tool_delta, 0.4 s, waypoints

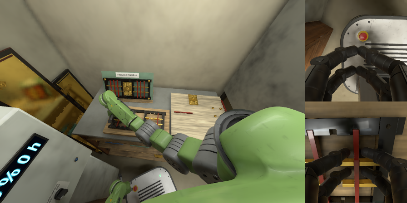R -257 692 387, 0 100 0, -100 0 10, 15, tips 18 -16 146, 18 15 146, -18 15 146, -18 -16 147. L -193 1005 -19, 0 100 0, 92 0 38, 0, tips 18 9 146, 18 -4 146, -18 -6 146, -18 7 146. Base. Head -22 50. Camera 1497, 0 77 64, 100 0 0

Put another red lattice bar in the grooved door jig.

R499497480500500502501t500501500i500501500m500501500r500500500 L500500500t500497499i500504498m500504499r500497498
